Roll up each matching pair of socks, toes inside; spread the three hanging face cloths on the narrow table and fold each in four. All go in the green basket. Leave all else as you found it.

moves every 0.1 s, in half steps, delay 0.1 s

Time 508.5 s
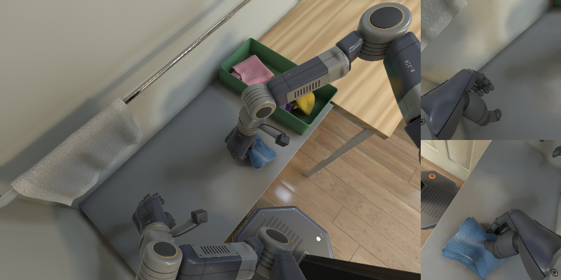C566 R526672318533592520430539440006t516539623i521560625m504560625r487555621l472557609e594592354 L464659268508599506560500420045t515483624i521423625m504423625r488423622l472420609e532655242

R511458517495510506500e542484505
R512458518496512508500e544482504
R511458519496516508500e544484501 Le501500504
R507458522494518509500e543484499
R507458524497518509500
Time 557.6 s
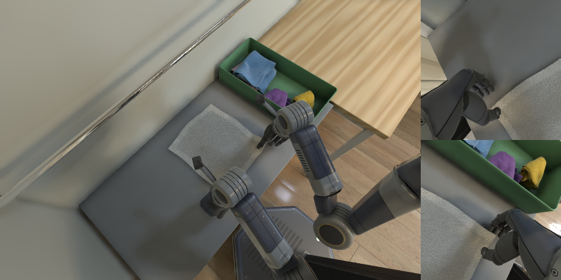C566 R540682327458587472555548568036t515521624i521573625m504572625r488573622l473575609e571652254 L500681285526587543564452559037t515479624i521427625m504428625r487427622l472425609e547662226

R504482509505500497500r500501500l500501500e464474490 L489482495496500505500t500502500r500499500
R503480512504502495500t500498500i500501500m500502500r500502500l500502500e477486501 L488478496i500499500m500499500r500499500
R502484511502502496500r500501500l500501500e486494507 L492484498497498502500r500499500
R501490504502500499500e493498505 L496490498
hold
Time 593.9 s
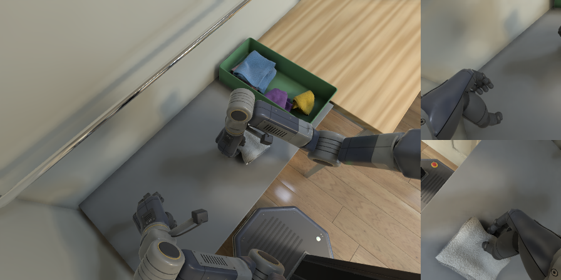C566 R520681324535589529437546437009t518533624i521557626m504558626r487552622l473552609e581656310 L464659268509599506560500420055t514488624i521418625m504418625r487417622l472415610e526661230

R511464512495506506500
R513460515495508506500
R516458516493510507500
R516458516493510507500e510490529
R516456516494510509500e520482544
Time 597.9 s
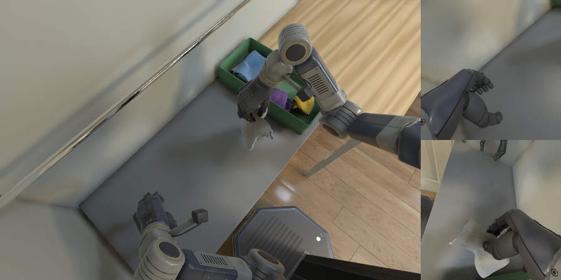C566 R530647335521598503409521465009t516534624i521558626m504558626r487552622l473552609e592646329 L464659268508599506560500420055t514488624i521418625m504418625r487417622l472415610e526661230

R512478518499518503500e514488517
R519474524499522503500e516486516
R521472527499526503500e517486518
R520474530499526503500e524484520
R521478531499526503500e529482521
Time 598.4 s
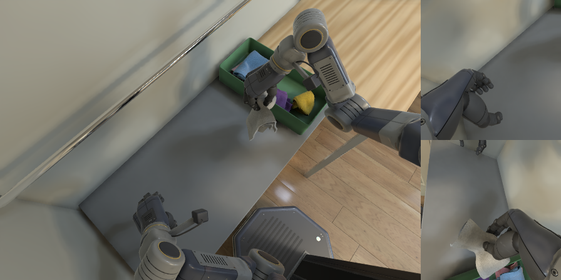C566 R534640344518598498402518488009t516534624i521558626m504558626r487552622l473552609e597643334 L464659268508599506560500420055t514488624i521418625m504418625r487417622l472415610e526661230

R523482533499526503500e532482519
R524484535501526502500e536484517
R525488536501526502500e537484516
R523490537501526504500e541484513
R524490539501526504500e542484512
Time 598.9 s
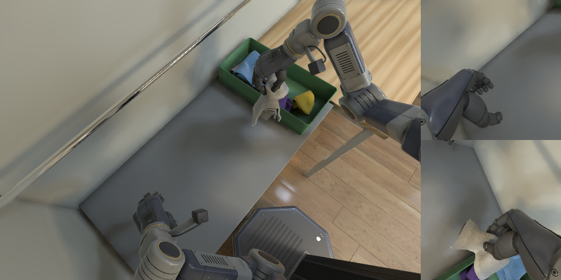C566 R540637354514599493402515513009t515534624i521557626m504558626r487552622l473552609e607638339 L464659268509599506560500420055t514488624i521418625m504418625r487417622l472415610e526661230

R525490541502526503500e541482511
R527490542502526503500e540482509
R526492545501526504500e539484507
R526494545501526504500e531490503
R526494545502526503500
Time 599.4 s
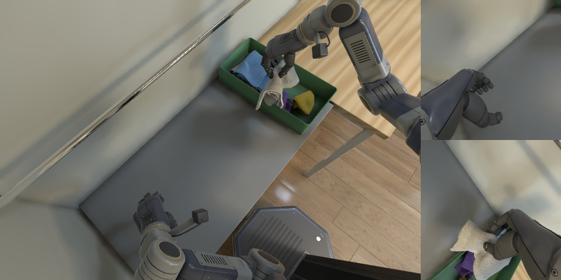C566 R547635366510599491407512535009t515534624i521557626m504558626r487552622l473552609e618634341 L464659268509599506560500420055t514488624i521418625m504418625r487417622l472415610e526661230

R524496546502526503500
R524498546502526503500
R524500546502526503500
R523504547501526502500
R522506546501524502500
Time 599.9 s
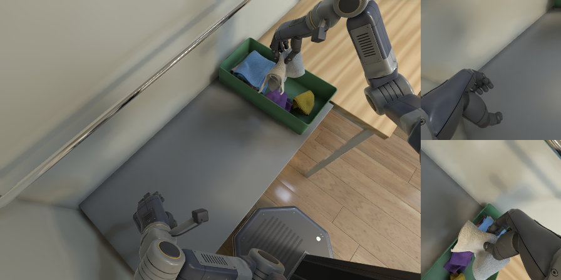C566 R553635380505599490418509557009t514534624i521557626m504559626r487552622l473552609e621634341 L464659268508599506560500420055t514488624i521418625m504418625r487417622l472415610e526661230

R520504540503522501500
R515502529503516501500
R508502519501510502500
R503500508
R500498500502502499500
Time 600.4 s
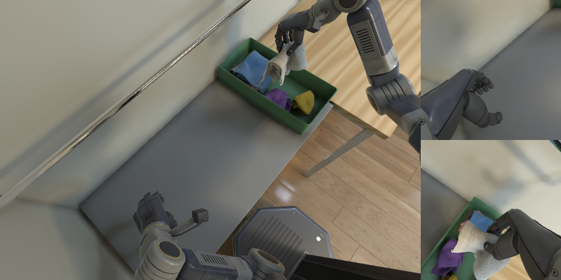C566 R556637388502600491426508567009t514534624i521557626m504559626r487552622l473552609e621634340 L464659268508599506560500420055t514488624i521418625m504418625r487417622l472415610e526661230

hold
R499498496
hold
hold
hold
R499498496
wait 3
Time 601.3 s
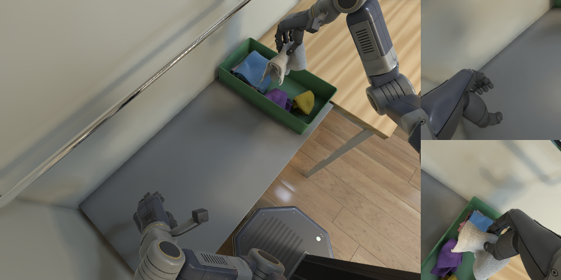C566 R556637387503600491426508567009t514534624i521557626m504559626r487552622l473552609e621634340 L464659268508599506560500420055t514488624i521418625m504418625r487417622l472415610e526661230

R498502504
R494508509
R491514516499502498500
R489520520e496494505
R486526522499502498500
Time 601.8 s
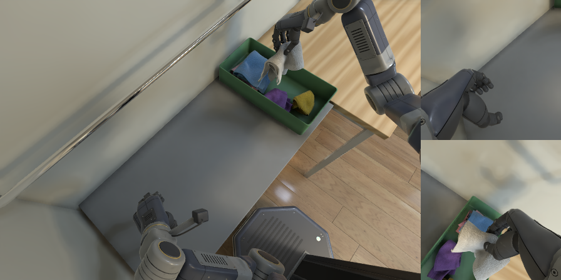C566 R554640391504599490427509568009t514534624i521557626m504559626r487552622l473552609e620633341 L464659268508599506560500420055t514488624i521418625m504418625r487417622l472415610e526661230

R486530522
R485532517499502498500
R485532513498502497500
R485530510496500498500
R486528512498500497500
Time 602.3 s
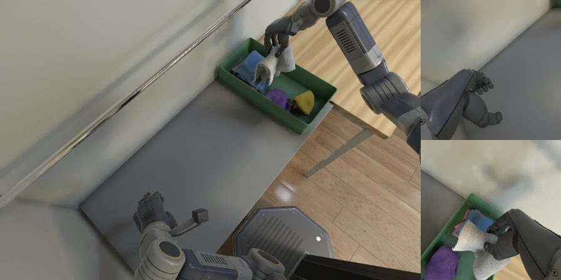C566 R549649396506599487428513568009t514534624i521557626m504558626r487552622l473552609e617633342 L464659268508599506560500420055t514488624i521418625m504418625r487417622l472415610e526661230

R488524511498502497500
R486520512498500497500
R486520512498500497500i499489496
R483520511
R483520514499500498500t503518494
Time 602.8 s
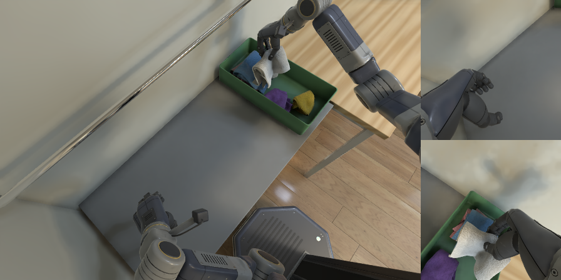C566 R546656400509598485428517568009t514534624i521557626m504558626r487552622l473552609e612632343 L464659268508599506560500420055t514488624i521418625m504418625r487417622l472415610e526661230

R483520514499500498500
R481520515
R481520515i499489496
R483520514499502498500
R483522514
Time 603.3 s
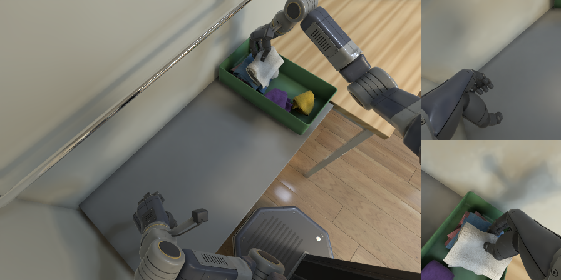C566 R540663405510598483429519568009t514534624i521557626m504558626r487552622l473552609e607630344 L464659268508599506560500420055t514488624i521418625m504418625r487417622l472415610e526661230

R481522515499500498500
R481522515
R485520513
R488520511
R490516510500500500500
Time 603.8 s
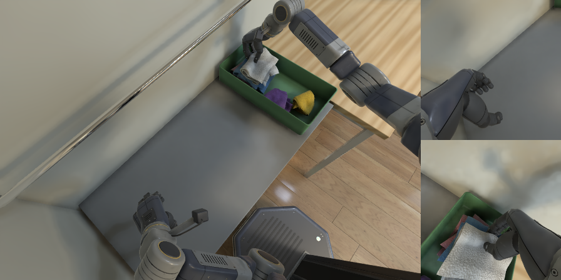C566 R536669409511598482429520567009t514534624i521557626m504558626r487552622l473552609e601628345 L464659268508599506560500420055t514488624i521418625m504418625r487417622l472415610e526661230

R492514506
R494510502
R497506499
R500500500
hold
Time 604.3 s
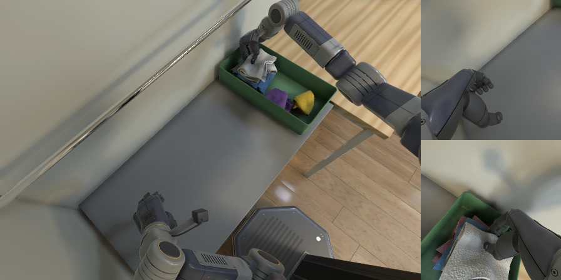C566 R534672411511598482429520567009t514534624i521557626m504558626r487552622l473552609e599628346 L464659268508599506560500420055t514488624i521418625m504418625r487417622l472415610e526661230

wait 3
R499498498
R499498498503500501500
R497498499504500502500t502514496i499492497m500494498r501500499l499501500
R498498501503500505500t502506499i500498499m500499499r501505499l500506500
R497496502505500507500t501501500i500502499m500501499r501507499l498509500
R497496502506500505500t501499500i500504499m500503499r500509500l500508500
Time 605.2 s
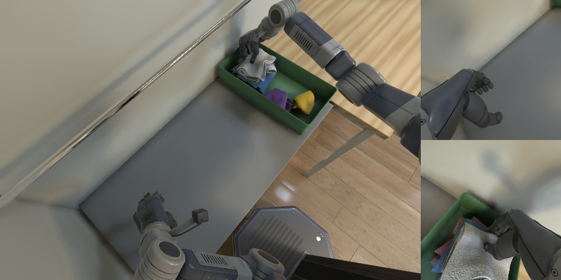C566 R534672412509598485428517567011t514533625i521558626m504559626r488556622l473556609e600629345 L464659268508599506560500420055t514488624i521418625m504418625r487417622l472415610e526661230

R499498498507500507500t500498500i500504499m500503499r500508500l500507500
R501498497507500507500t500498499i500504499m500503499r500505500l501505500e517512493
R501496497507500507500t500496499i500505499m500505499r500504500l500506500
R501496497508500509500t501496499i500504500m500505499r500503500l500505500
R501498497508500509500t501494500i500504501m500504501r500504500l500505500
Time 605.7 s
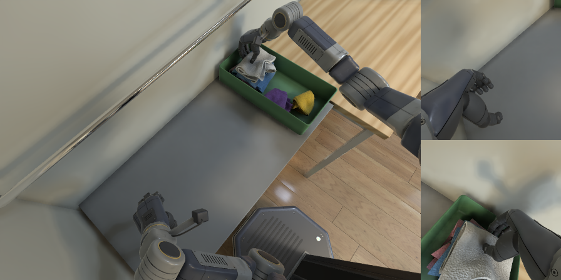C566 R533671412501600492427506568024t515528624i521566624m504567624r488566622l472567609e604633343 L464659268508599506560500420055t514488624i521418625m504418625r487417622l472415610e526661230

R501496497507500507500t500494500i500504501m500504501r500505500l500506500
R501496497507500507500t500496501
R502496496508500509500t500496501i500504500m500504500r500505500l500505500
R502492496508500509500i500504500
R502486496508500509500t500497500i500504500m500504500r500504500l500503500
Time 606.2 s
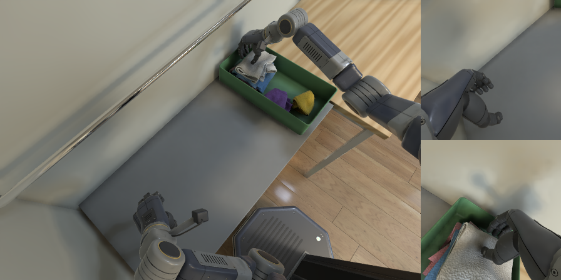C566 R533671412494600499427496568035t515522625i521571625m504571625r488572622l473574609e607637340 L464659268508599506560500420055t514488624i521418625m504418625r487417622l472415610e526661230

R504478495510500510500t500497500i500504500m500504500r500504500l500504500
R504472495510500510500l500503500
R504468492508502509500t500497500i500503500m500503500r500503500l500503500
R505466489506504505500r500501500
R506466481504504502500i500501500m500501500
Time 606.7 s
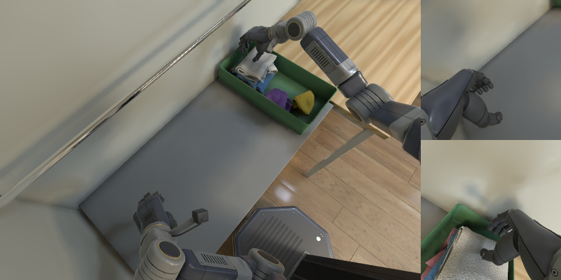C566 R533664411485599507429485568044t515518625i521576625m504577625r488577622l473579609e611641336 L464659268508599506560500420055t514488624i521418625m504418625r487417622l472415610e526661230

R511466473501504502500
R515468468501504502500
R515468465501506502500
R516472463499508498500e514504493
R515476461495508496500
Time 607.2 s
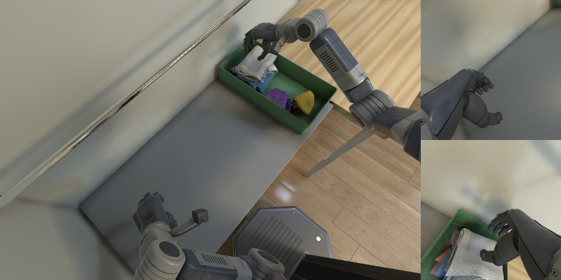C566 R537655404484598510433482572045t515517625i521577625m504577625r488577622l473579609e615644333 L464659268508599506560500420055t514488624i521418625m504418625r487417622l472415610e526661230

R515478458495510496500
R514478454495510496500
R516482455495508496500
R515486461496508498500
R510490469498506497500
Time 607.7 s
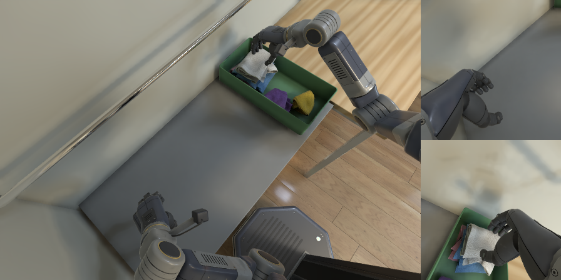C566 R541650393488599507439487578045t515517625i521577625m504577625r488577622l473579609e616646331 L464659268508599506560500420055t514488624i521418625m504418625r487417622l472415610e526661230

R509492477498504497500
hold
R501498494
hold
hold
R506494498500502500500r500501500
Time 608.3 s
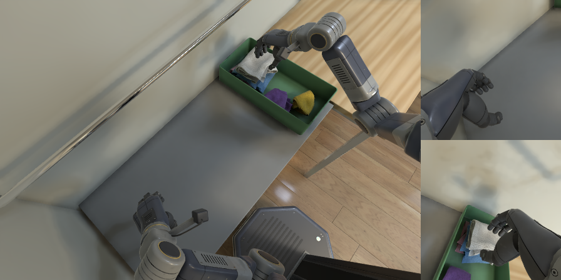C566 R543649389490599506441489580045t515517625i521577625m504577625r488577622l473579609e617647330 L464659268508599506560500420055t514488624i521418625m504418625r487417622l472415610e526661230

R515490497500508500500t500498500i500502500m500502500r500502500l500502500
R524486496500514500500
R529484497499516498500t500497500i500503500m500503500r500503500l500503500
R537482497497520499500
R541478496497524499500t500496500i500503500m500503500r500504500l500503500
